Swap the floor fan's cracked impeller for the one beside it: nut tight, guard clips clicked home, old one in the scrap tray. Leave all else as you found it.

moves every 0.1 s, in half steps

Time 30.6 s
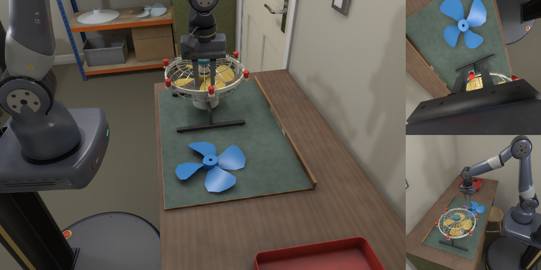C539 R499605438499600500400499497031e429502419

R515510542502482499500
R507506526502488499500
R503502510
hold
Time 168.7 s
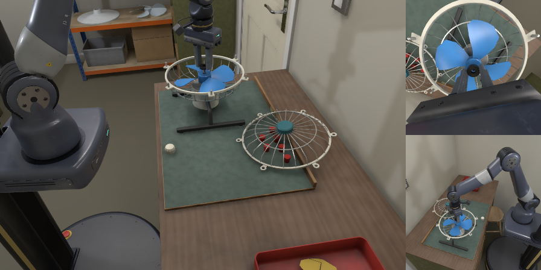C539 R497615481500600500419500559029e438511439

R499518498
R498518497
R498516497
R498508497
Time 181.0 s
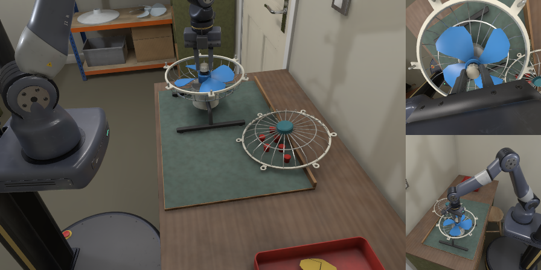C539 R498616481500600500599500486031e438512440

R498500497500598500500
R498500497500578500500
R498500497502554499500
R498500497500530500500
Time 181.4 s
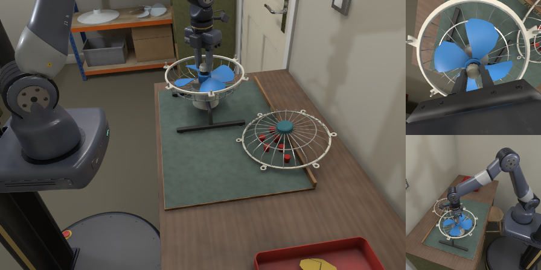C539 R498616481500600500575500434031e438512439

hold
hold
hold
R498500497500498500510
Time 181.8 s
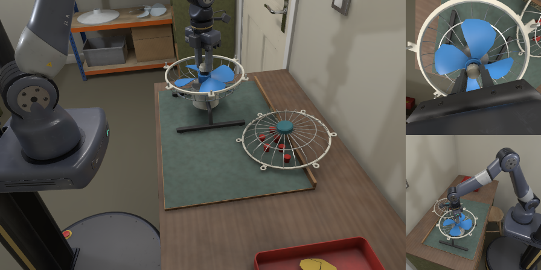C539 R498616481500600500572500430031e438512439

hold
hold
hold
R499498498500492500500
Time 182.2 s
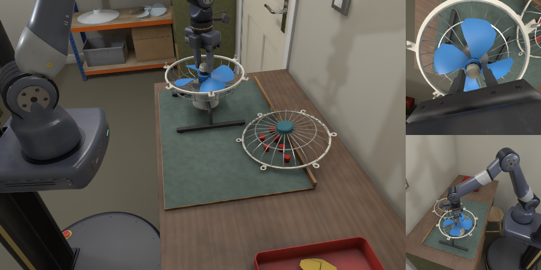C539 R498616481500600500573500431041e438512439

R499496498500476500500
R499496498500450500500
R499496498500420500500
R499498498500400500500
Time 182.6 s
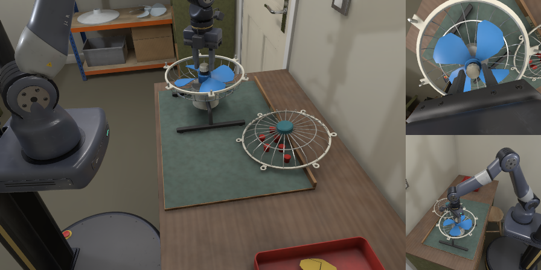C539 R498616481500600499596500471041e438512439

R499498498500394500500
R499500498500394500500
R496500497500392500500
R496498497500394500500
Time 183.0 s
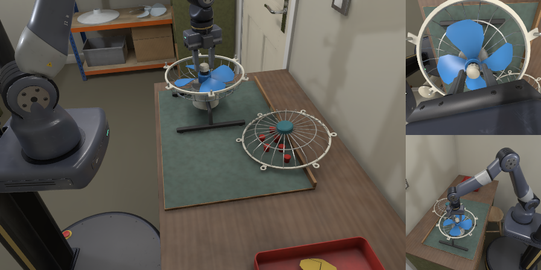C539 R497616481500600499588500548041e438512440

R499498498500394500500
R499498498500394500500
R499498498500394500500
R499498498502394499500
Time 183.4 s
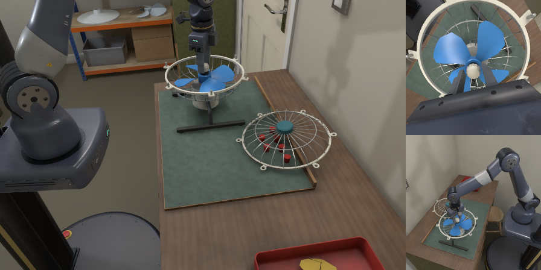C539 R498616481500600500527500596041e438512439

R499498498502394499500
R498498497500394500500
R498498497499392498500
R499500498499394498500
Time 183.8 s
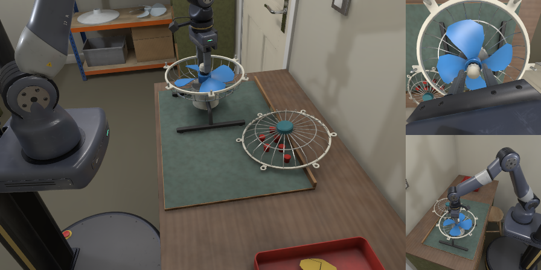C539 R498616481500600500450500587041e438512439

R499498498500394500500
R499498498500394500500
R498498497500394500500
R498500497499394498500
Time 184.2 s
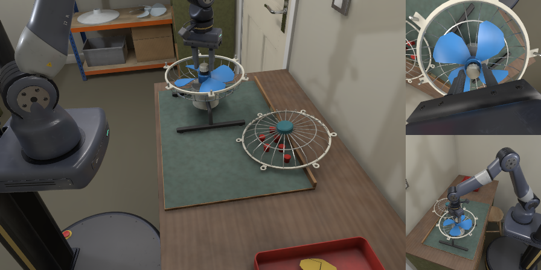C539 R497616481500600500403500526041e438512439

R499498498499394498500
R499498498500394500500
R499498498500392500500
R499500498500394500500
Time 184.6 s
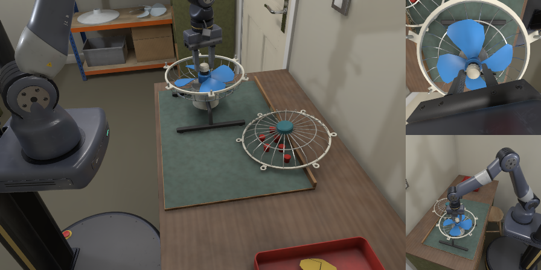C539 R498616481500600500414500449041e438512439

R499498498500392500500
R498498497500394500500
R498498497501396497500
R499500498501392497500
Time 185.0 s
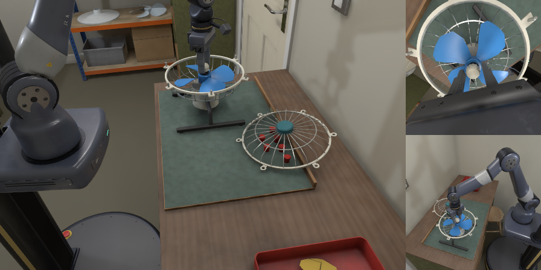C539 R498616481500600500476500403041e438512439

R499498498500394500500
R499498498500406500500
R498498497500430500500
R498498497500458500500
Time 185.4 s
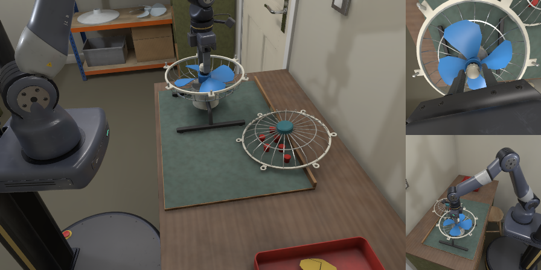C539 R498616481500600500536500407041e438512439

R499498498500482500500
hold
hold
R499500498500502500460
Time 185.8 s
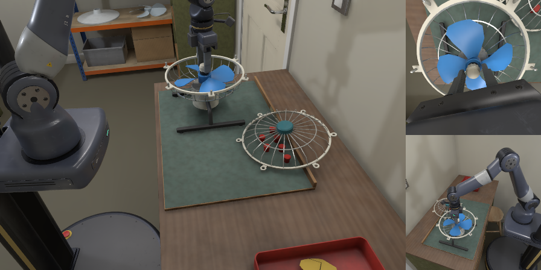C539 R498616481500600500540500408041e439512439

hold
hold
R498498497
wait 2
R498498497502508499500
